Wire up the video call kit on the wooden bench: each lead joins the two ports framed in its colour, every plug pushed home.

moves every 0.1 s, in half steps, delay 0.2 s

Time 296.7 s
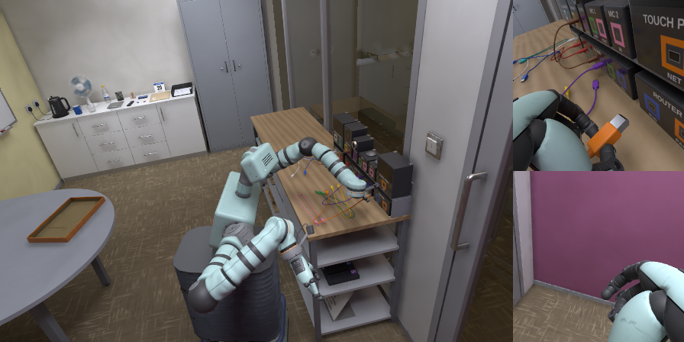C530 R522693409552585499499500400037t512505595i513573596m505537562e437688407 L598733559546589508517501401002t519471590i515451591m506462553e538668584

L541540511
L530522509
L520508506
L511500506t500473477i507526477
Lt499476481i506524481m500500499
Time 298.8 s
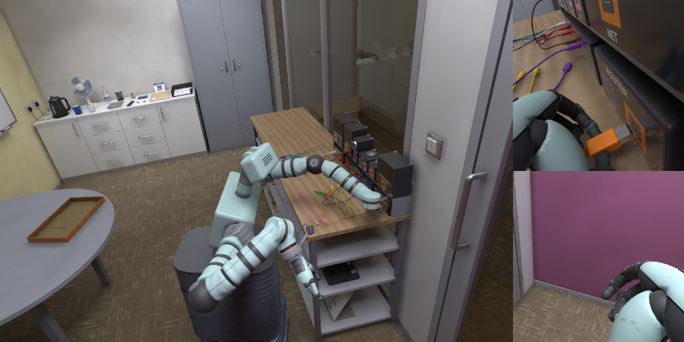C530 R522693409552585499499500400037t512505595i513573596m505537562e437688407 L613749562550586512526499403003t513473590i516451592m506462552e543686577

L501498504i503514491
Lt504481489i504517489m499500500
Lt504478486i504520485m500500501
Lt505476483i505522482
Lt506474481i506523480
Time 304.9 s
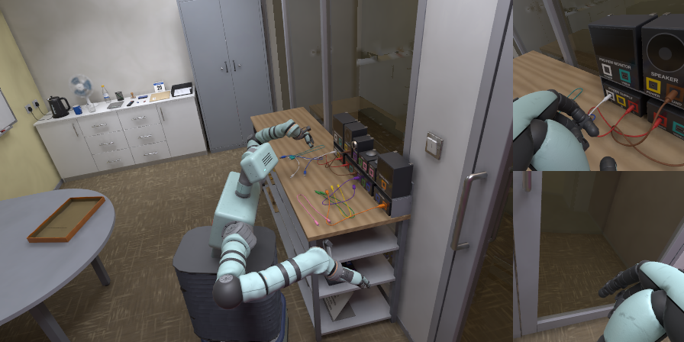C530 R557729442524587543586501449050t513497605i513582605m505537562e458684405 L550694645551585489480499402015t514480591i514441592m506464562e470690668

R542540537509478494500
R527526525507484495500
R512510512
R503500504
hold
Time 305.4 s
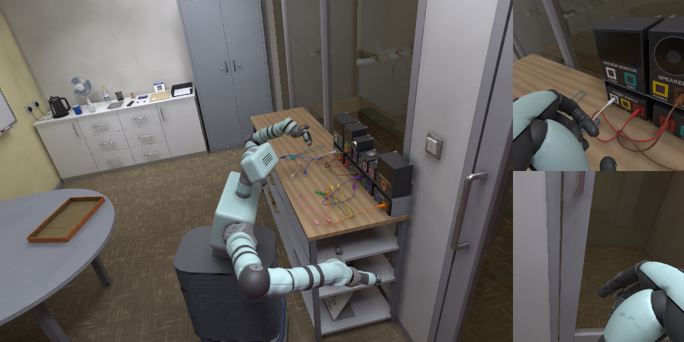C530 R569741453517582555596500470050t513497605i513582605m505537562e475680409 L549693648551585489479500402015t514480591i514441592m506464562e467691668

hold
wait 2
L498496498
hold
L498496498
hold
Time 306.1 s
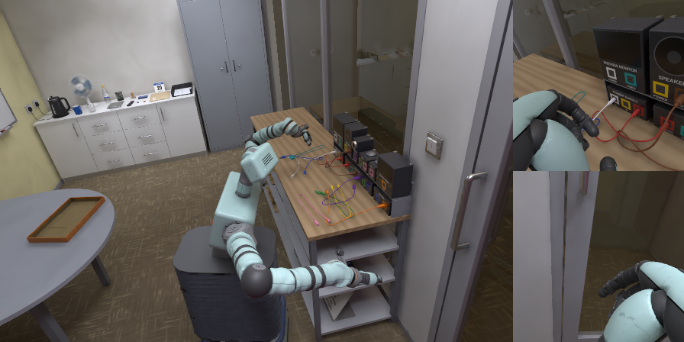C530 R570742454517581555596500471050t513497605i513582605m505537562e476680409 L549693648551585489479500402015t514480591i514441592m506464562e467691668

hold
L498498500
B499505502
B497513505
B495522509
R496492509 B493531512
L498500509 B491539515
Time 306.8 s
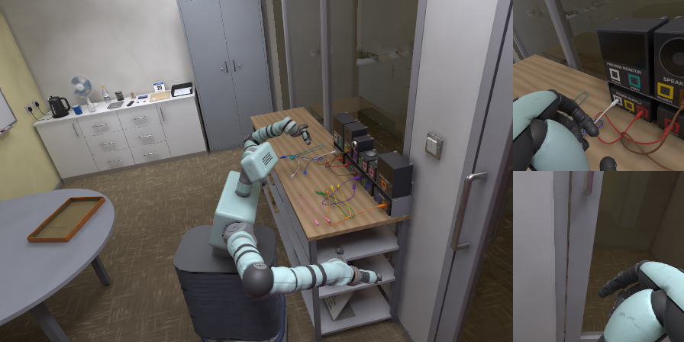C530 R571742458516581556596500472050t513497605i513582605m505537562e477680412 L548693651551586490480500402015t514480591i514441592m506464562e466691671

B489546518
B487552521
B486557523
B485561525
B484564525
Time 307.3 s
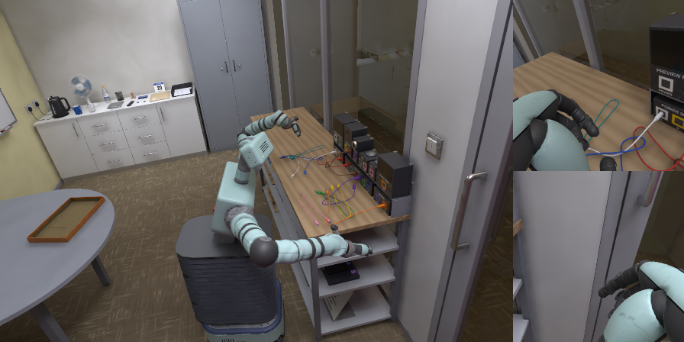C530 R572742489513581557597500478050t513497605i513582605m505537562e481680438 L538693681551585493486500401015t514480591i514441592m506464562e455691696

B484566526
B484566526
B484564526
B485561525
B486558523
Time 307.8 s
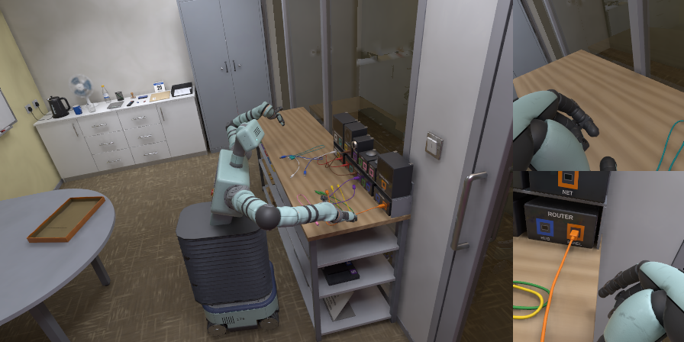C530 R570742545507582557599500488050t513497605i513582605m505537562e486680480 L515693732552585498497500400015t514480591i514441592m506464562e434690734

B487553521
B489546518
B491540516
B492532513
B494523509
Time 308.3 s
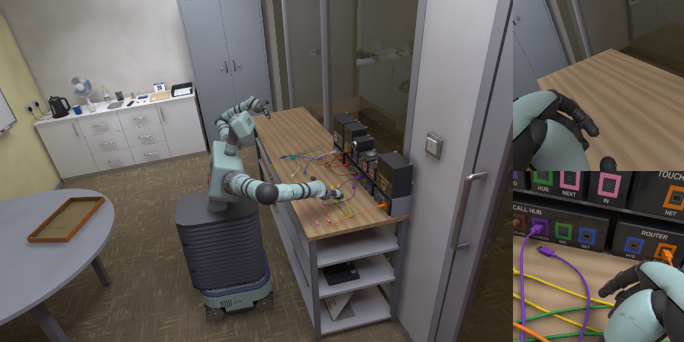C530 R565741587502582558600500496050t513497605i513582605m505537562e486680516 L495693769552585502505499400015t514480591i514441592m506464562e413690765

B497514506
B499506503
hold
hold
hold
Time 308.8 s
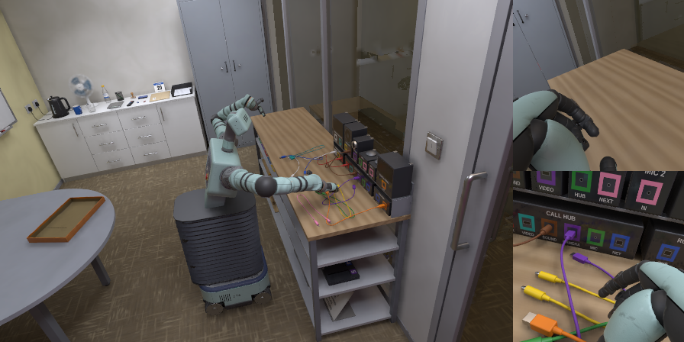C530 R563742599501582558600500499050t513497605i513582605m505537562e485680530 L488693779552585504507500400015t514480591i514441592m506464562e404690776

hold
hold
hold
hold
R503500516497502496500
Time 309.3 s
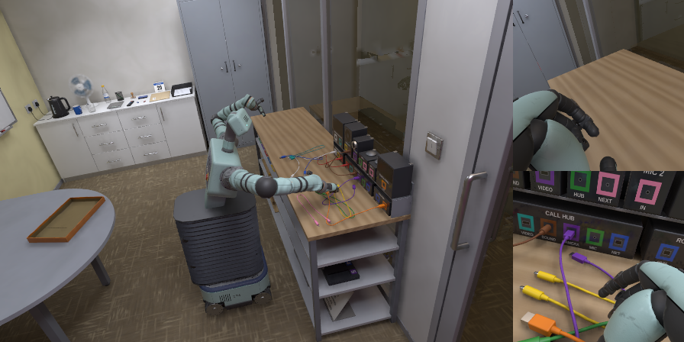C530 R563741599501582558600500499050t513497605i513582605m505537562e485680529 L488693779552585504507500400015t514480591i514441592m506464562e404690776

R509504535492502491500
R513506548490504488500
R515508556489506486500
R514510554489506486500
R512514544490504488500
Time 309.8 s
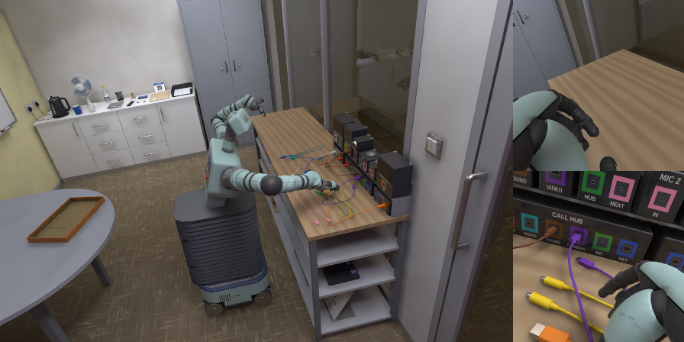C530 R565743607508585553600493497050t513497605i513582605m505537562e491680533 L488693779552585504507500400015t514480591i514441592m506464562e404690776

R507518527494502491500
R500520510
R495514497
R492506489
R491502485
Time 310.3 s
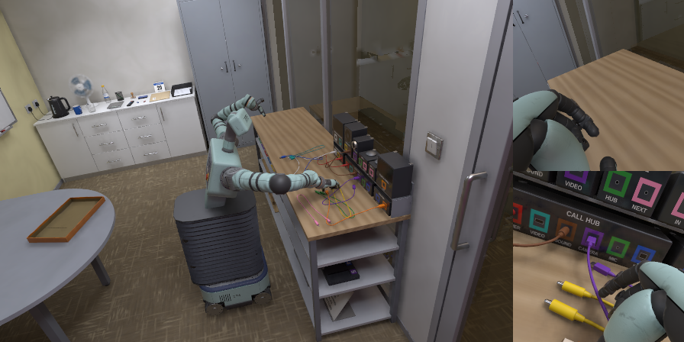C530 R568748615516587547599485495050t513497605i513582605m505537562e500684539 L488693779552585504507500400015t514480591i514441592m506464562e404690776

R489500484t498500500
R481498485
R473498489t496499499
R474494491t496498499
R482488493500500502500t496498499
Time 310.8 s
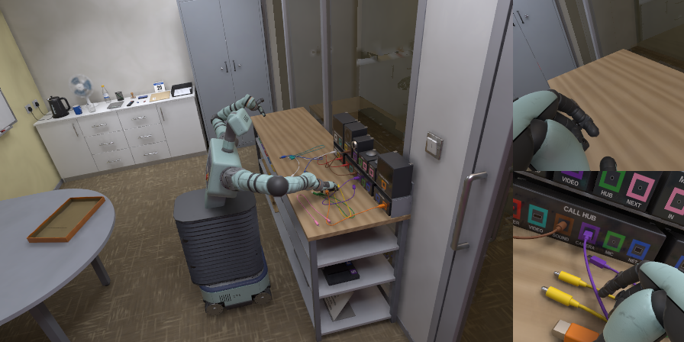C530 R565749612516587547599485495048t515498605i513582605m505537562e497684536 L488693779552585504507500400015t514480591i514441592m506464562e404690776

R493486495500500510500
R500488498499500518500t500499500e507478515
R502494500501500518500t501500500e509476517
R500496500501500516500
R500496500
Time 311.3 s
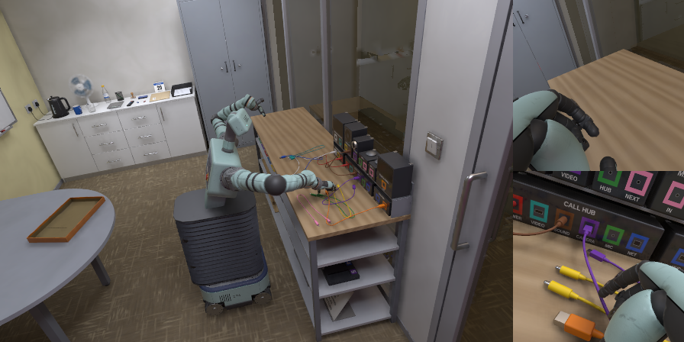C530 R562747611508588548600494495050t512496604i513582605m505537562e495682535 L488693779552585504507500400015t514480591i514441592m506464562e404690776

hold
hold
hold
hold
Rt501502499i500497497
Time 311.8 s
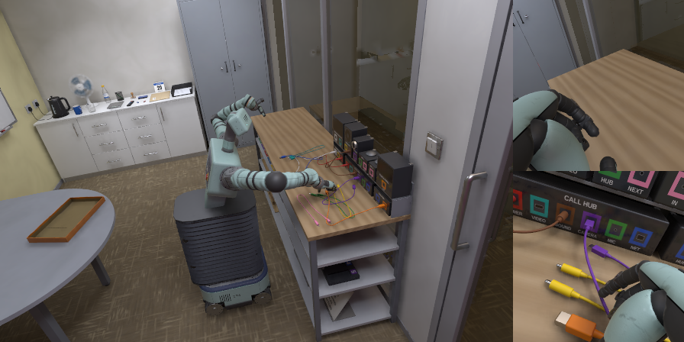C530 R562747611503588548600500495049t512497604i513582605m505537562e496679537 L488693779552585504507500400015t514480591i514441592m506464562e404690776

Rt501506495i500490489
Rt500512487i500489487
Rt500511488i501490490
Rt500510491i501491495
Rt500508497i501490499
Ri500495500
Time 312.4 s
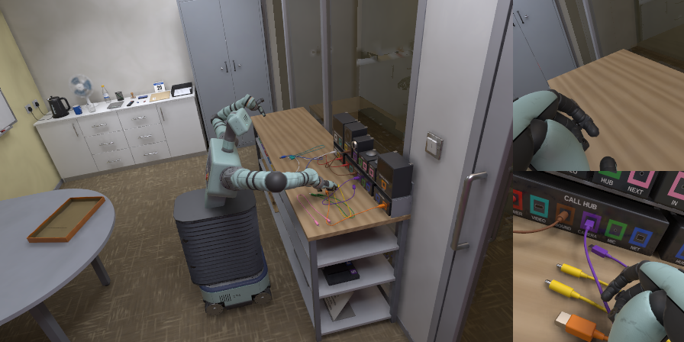C530 R562747611503588548600500495033t513507596i513570594m505537562e496679537 L488693779552585504507500400015t514480591i514441592m506464562e404690776

Ri500496500
Rt500502500
hold
Rt501502500
Rt500502499i500497499
Rt500500499i500500501
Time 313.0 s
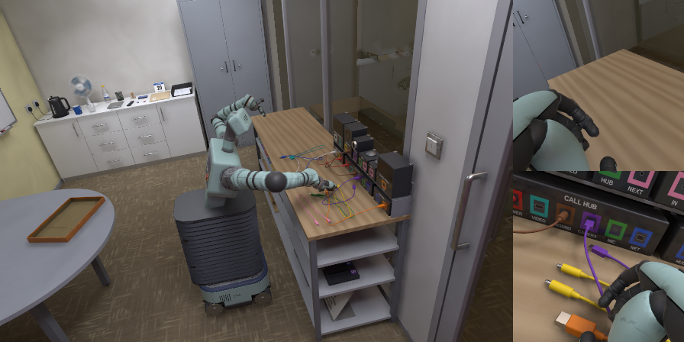C530 R562747611503588548600500495017t513518591i514559591m505537562e496679537 L488693779552585504507500400015t514480591i514441592m506464562e404690776

R498498500t500501500i500501500
R498500500
hold
R498498500
R498498500
R498498500
R498498500
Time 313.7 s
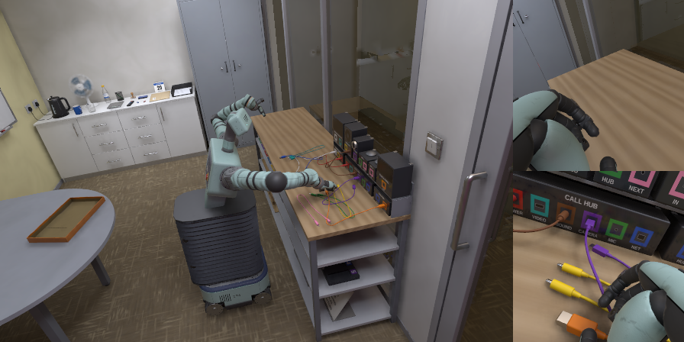C530 R562748611503588548600500495015t514520591i514559591m505537562e496679537 L488693779552585504507500400015t514480591i514441592m506464562e404690776

hold
R498500500
hold
R498500500
R498502500
R498506502
R499510504
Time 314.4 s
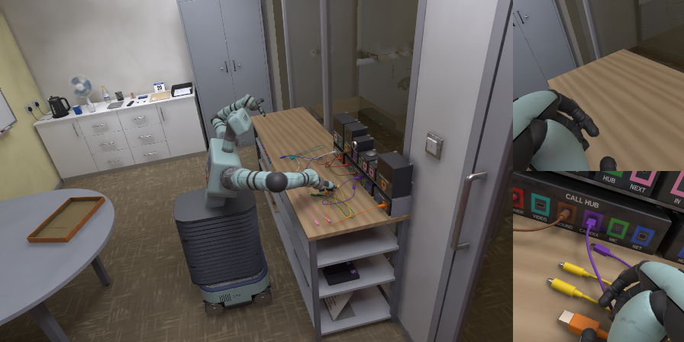C530 R562749612503588548600500494015t514520591i514559591m505537562e497680538 L488693779552585504507500400015t514480591i514441592m506464562e404690776

R499516504
R498520502
R498514500
R498506498
hold
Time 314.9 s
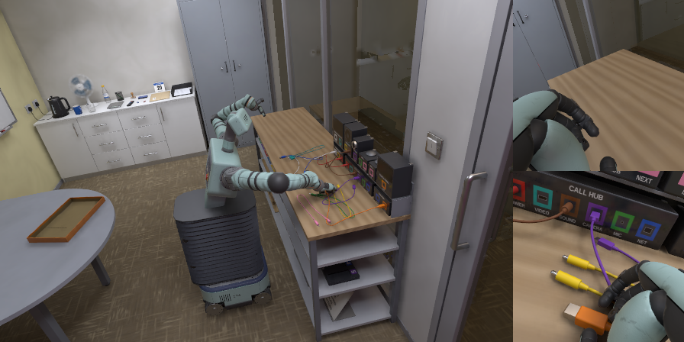C530 R562753613503588548600500495015t514520591i514559591m505537562e499682539 L488693779552585504507500400015t514480591i514441592m506464562e404690776

hold
hold
Rt500504499i500496500
Rt500505500
Ri501495500
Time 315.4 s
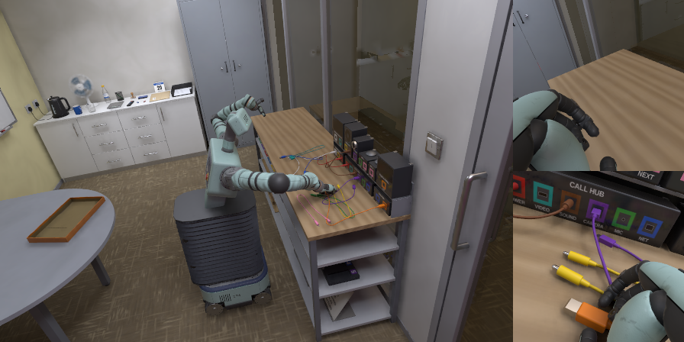C530 R562754613503588548600500495015t514520591i514559591m505537562e499682539 L488693779552585504507500400015t514480591i514441592m506464562e404690776

Ri501495500
Rt500502500i500495500
Ri500495500
Rt500499500i500495500
Rt500497500i500497500
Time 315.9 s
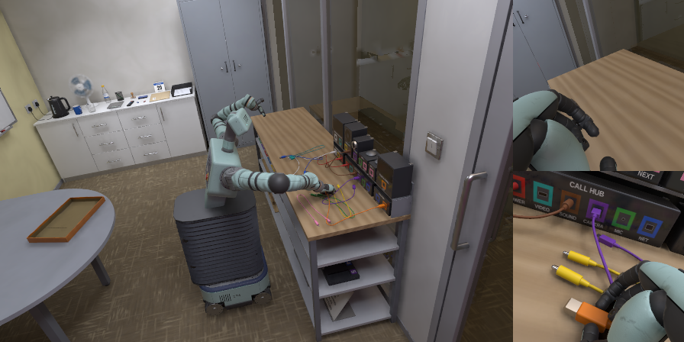C530 R562754613503588548600500495008t514524591i515553591m505537562e499682539 L488693779552585504507500400015t514480591i514441592m506464562e404690776

Rt501509496i502491495m500500499
Rt503523487i504481486m500500497
Rt505532477i507475476
R498498498t505532475i507474474m500500497
Rt505532474i507473473m500500497
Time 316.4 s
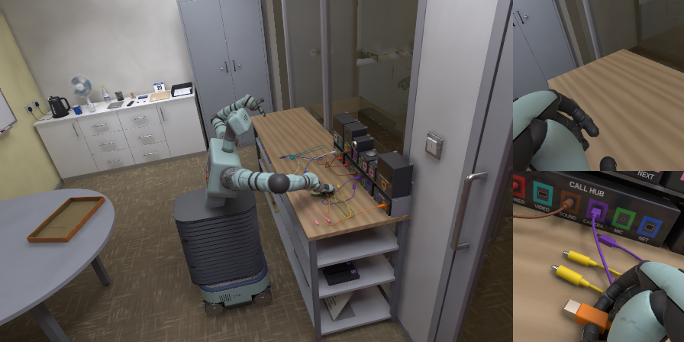C530 R562754613503588548600500495005t514525591i516548591m505537561e499682539 L488693779552585504507500400015t514480591i514441592m506464562e404690776

Rt506532473i508472472
Ri508471471m500500497
Rt506532473i508470471
R498500500
Rm500500498
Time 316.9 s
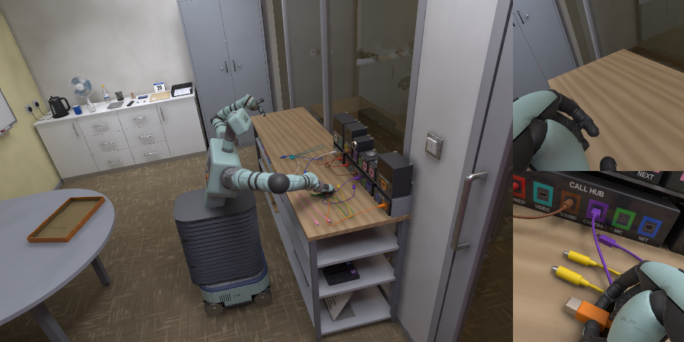C530 R562754613503588548600500495003t516528591i515550592m505537557e499683539 L488693779552585504507500400015t514480591i514441592m506464562e404690776

Rt504529474i508470473m500500498
Rt504530472i508469470m500500498
Ri509469470m500501498
hold
Rt504529473i509468470
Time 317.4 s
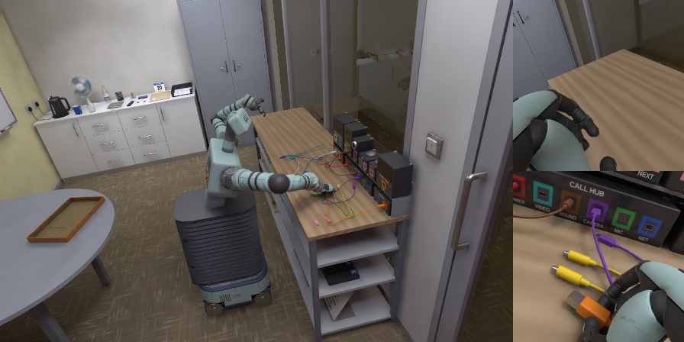C530 R562754613503588548600500494002t516530591i515551592m505537554e499683539 L488693779552585504507500400015t514480591i514441592m506464562e404690776

R500496498
R500488498502498502500t504527476
R497474496t504526478i509468472
R496460491t503523482i507470476m500500499
R497452484t502520486i506472481m500501498
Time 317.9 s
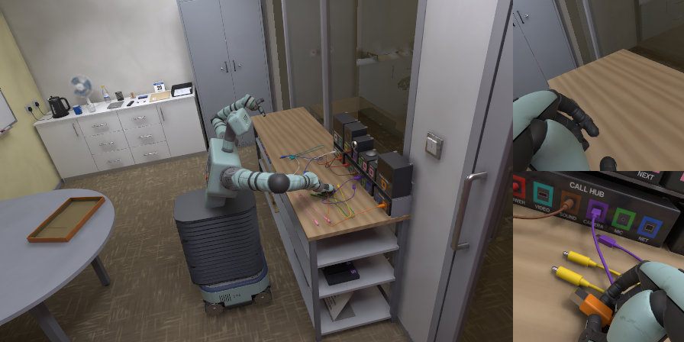C530 R562754613503588548600500495000t516532589i515552592m505538553e499682538 L488693779552585504507500400015t514480591i514441592m506464562e404690776

R497450482t501517489i505475485
R497462486t501513492i504479488
R499482492t501515491m500499501
R500494498
hold
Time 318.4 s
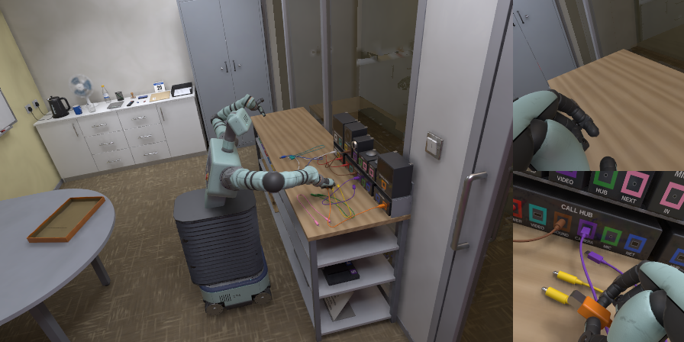C530 R562743610502587549600500495002t515530590i515551593m505539551e493678535 L488693779552585504507500400015t514480591i514441592m506464562e404690776

hold
hold
hold
hold
hold
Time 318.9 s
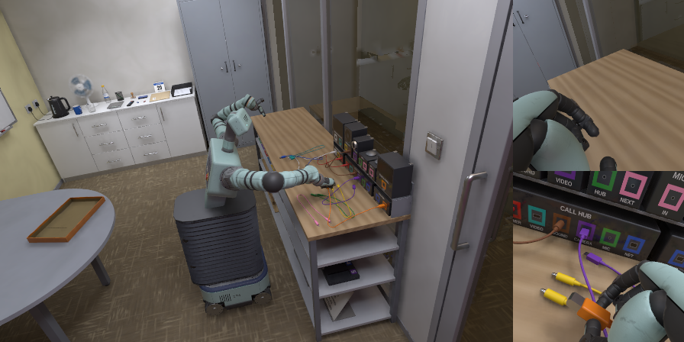C530 R562742609502587549600501495002t514529590i515550593m505538552e493678535 L488693779552585504507500400015t514480591i514441592m506464562e404690776

R498470498500504500500t504517490m500500501
R498440498502510498500
R498418498502514498500
R498406498502516498500e484472503
R499404494502520498500
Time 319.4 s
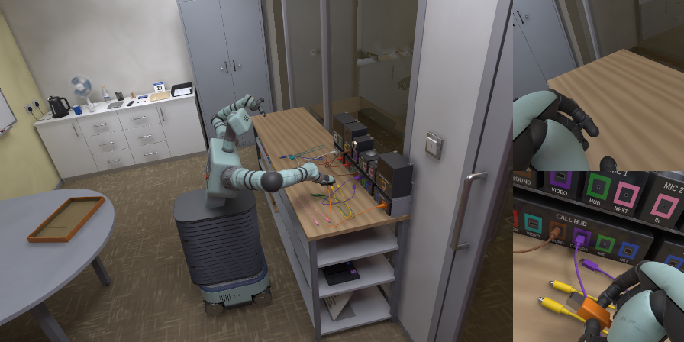C530 R562738609503587549600500493002t515529590i515550593m505538552e491676534 L488693779552585504507500400015t514480591i514441592m506464562e404690776

R503406485502524498500
R513422463502534498500t503521487i505479485
R521446439502546500500t503523484i505477482
R528470421500552500500t504526481i507474478
R530488413498554498500t504528478i507473475
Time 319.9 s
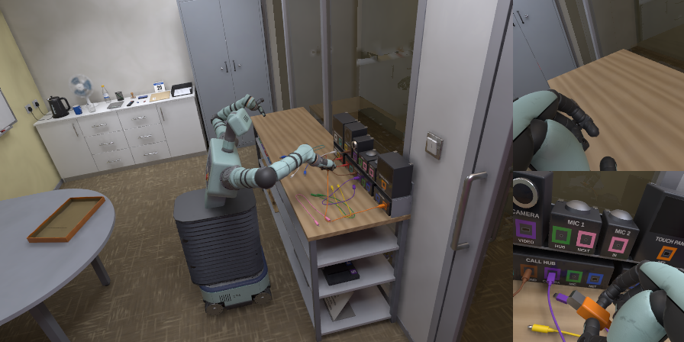C530 R564712605517586548595498469002t516529590i515549593m505538553e486671533 L488693779552585504507500400015t514480591i514441592m506464562e404690776

R532498411498556498500t505530476i508471472
R534500410498556500500t505530474i509470470e510490512
R534500410496556503500t505529475e516484519
R536500412496556503500t505528476i509469469
R549508424498554502500t504525480i510467467
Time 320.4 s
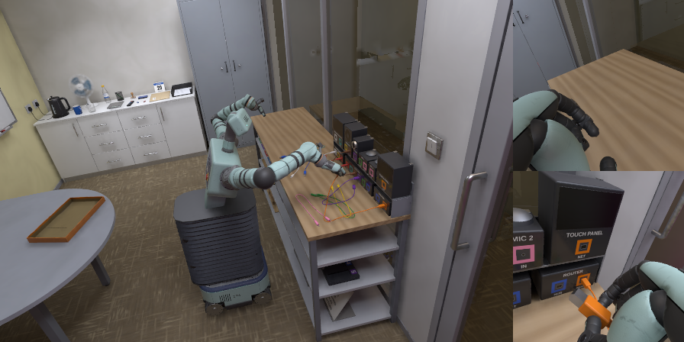C530 R573708581538586534568499427000t516531589i515551593m505538553e485670533 L488693779552585504507500400015t514480591i514441592m506464562e404690776

R562518441498548502500t502517491
R576530469496536501500t500514494i508471469
R582538493496524499500
R578538506498518498500t500515493i508471469
R571534511500512498500
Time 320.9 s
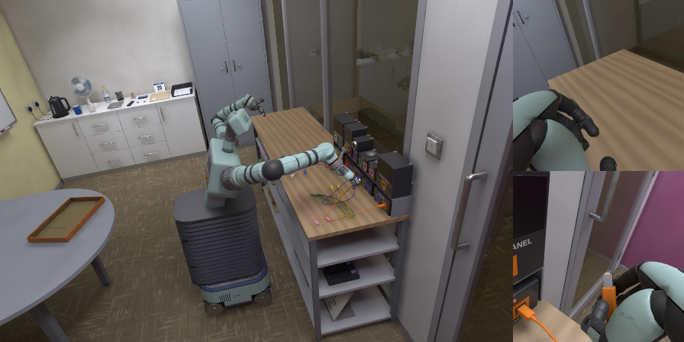C530 R589712563546588514529500404000t520542581i516549593m506538553e496667544 L488693779552585504507500400015t514480591i514441592m506464562e404690776

R561530511500506498500
R549524509498504498500
R534516508
R521510504
R508506500
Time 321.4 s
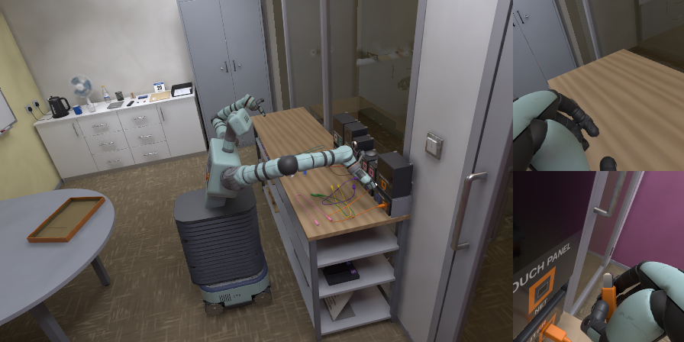C530 R608721565547588508518499402000t520541581i516548593m506538553e512674561 L488693779552585504507500400015t514480591i514441592m506464562e404691776

hold
hold
hold
R491496498
R485496497
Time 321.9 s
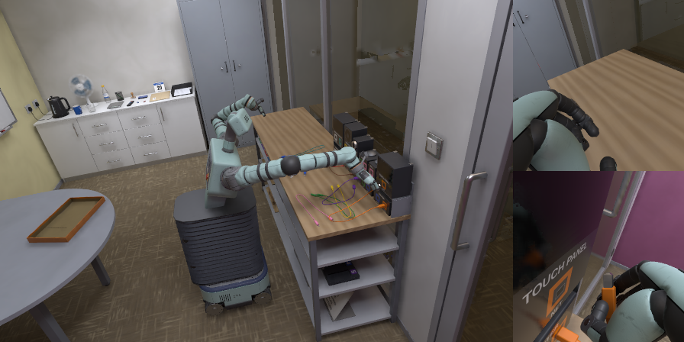C530 R611723566547588507518498402000t520541581i516548593m506538553e514677564 L488693779552585504507500400015t514480591i514441592m506464562e404691776

R477492494
R468488494
R460478491t500516492i507471470
R456470492
R464472493
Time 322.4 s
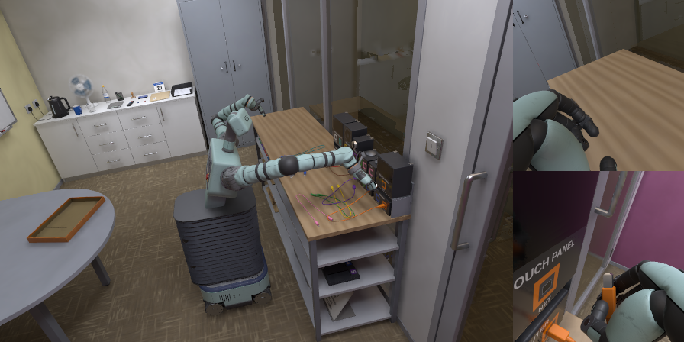C530 R606722565548588507518498402000t520541581i516548593m506538553e511674559 L488693779552585504507500400015t514480591i514441592m506464562e404691776

R475480495
R487490498
R496496499
hold
hold
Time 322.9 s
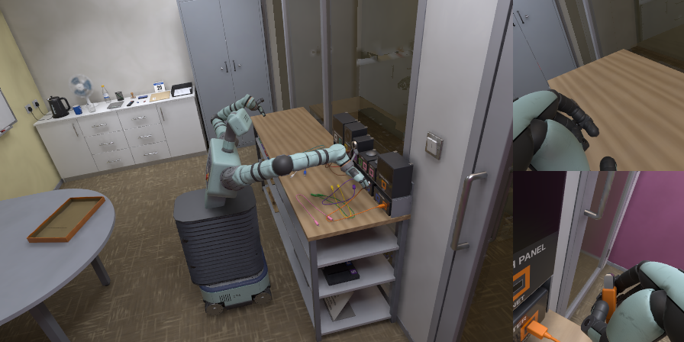C530 R598716564548588507518498402000t519542581i516548593m506538553e505670554 L488693779552585504507500400015t514480591i514441592m506464562e404690776

R481506483502500498500t501516491
R463516464503500495500
R448524451503500493500
R441532446502500491500
R441538446504500491500
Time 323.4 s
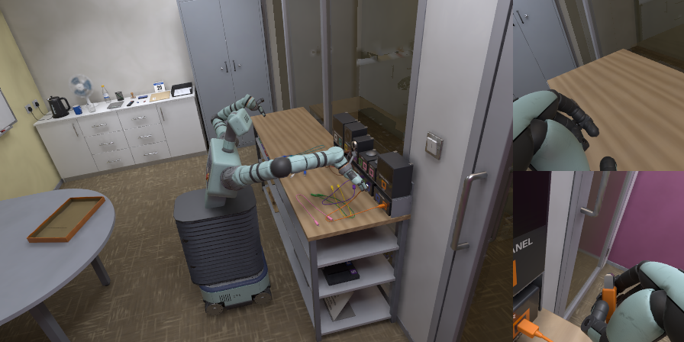C530 R595718560549587508518499402000t519542581i516548593m506538553e501670548 L488693779552585503507500400015t514480591i514441592m506464562e404691776

R445544447504500491500
R458560459503502493500
R470570473501502496500e489518484
R485560487e504512497
R493542497e511508504
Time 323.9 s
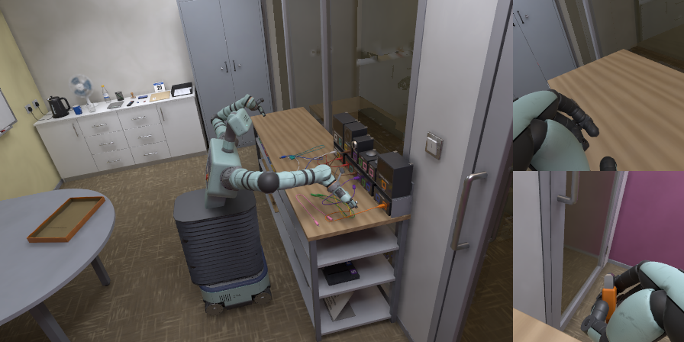C530 R581731547556582510518500402000t519542581i516548593m506538553e488677532 L488693779552585504507500400015t514480591i514441592m506464562e404690776

R496520501e511504506
R498502500
hold
Rt501516490i507472472
R498500500
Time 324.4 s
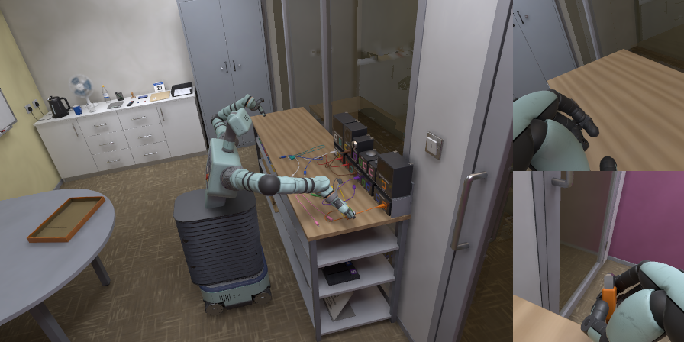C530 R579741545557582510517500402000t519542581i516548593m506538553e489679532 L488693779552585504507500400015t514480591i514441592m506464562e404690776

R498514500500498498500
R498528500
R500534500
R500534500
R498528500
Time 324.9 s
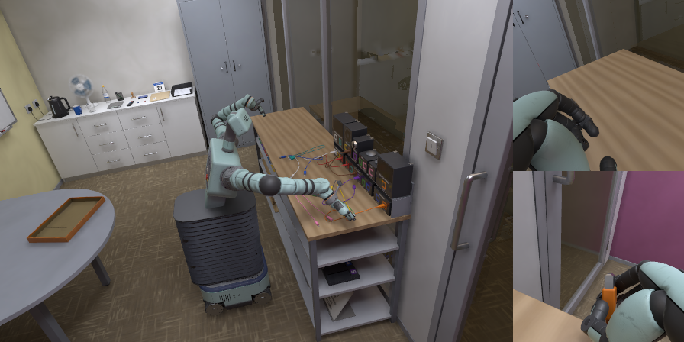C530 R579745545557581510518500402000t519542581i516548593m506538553e490680532 L488693779552585504507500400015t514480591i514441592m506464562e404690776

R496520501
R496514501
R498510500
R498506500
hold
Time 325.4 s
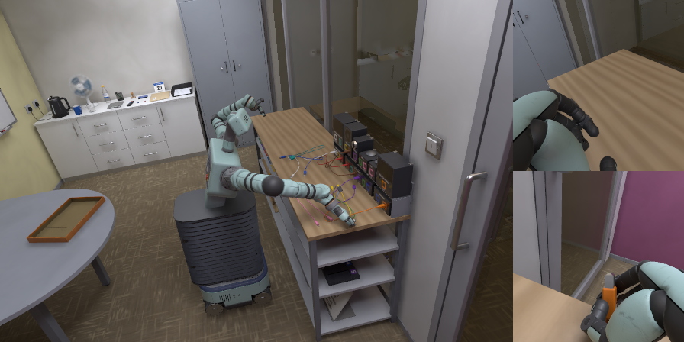C530 R579752545558581510518500402000t520542581i516548593m506538553e492682533 L488693779552585504507500400015t514480591i514441592m506464562e404690776

hold
hold
Rt500508496i503482488
R498500500t501500500i500499500m500500501
Rt500499500i500499500m500500501
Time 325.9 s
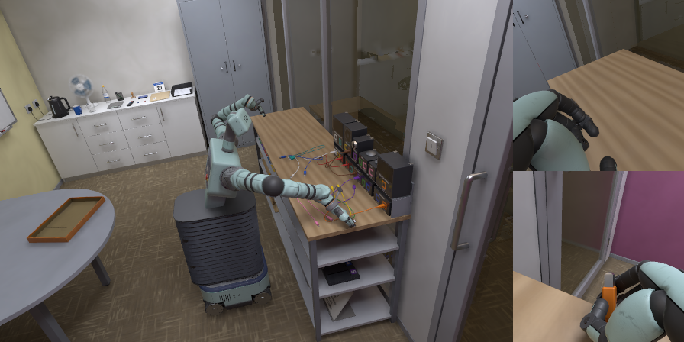C530 R579753545557581511518500402000t521542580i516548593m506539553e493682533 L488693779552585504507500400015t514480591i514441592m506464562e404690776

R498498500t499498501i500500499m500501500
R498494500t499498502i500500498m500500499
Rt499498502i500501498
R498494498t497488507i499508497m499498503
R498494498t494476508i498514496m499498507
